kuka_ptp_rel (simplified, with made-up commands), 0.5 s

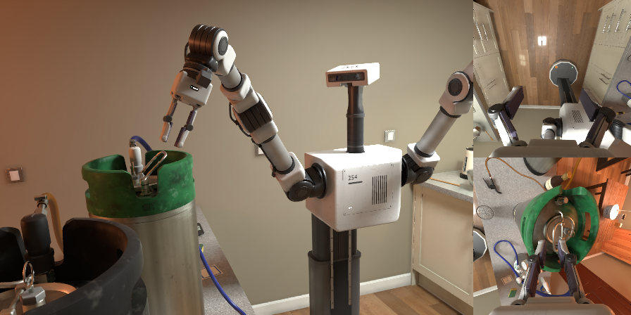R joints 155 32 28 -51 -96 -45, 482 -699 1580, 15 -45 -88, 9 -88 46, 22. L joints 150 0 36 0 -113 0, 564 248 1567, 0 0 -100, 0 -100 0, 96. Torso joints 814. Camera 1265 -757 1680, -95 24 -19, 25 97 -6

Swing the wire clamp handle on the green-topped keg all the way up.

R: PTP_REL {A1 0.43, A2 0.01, A3 0.88, A4 -0.32, A5 0.36, A6 0.35}
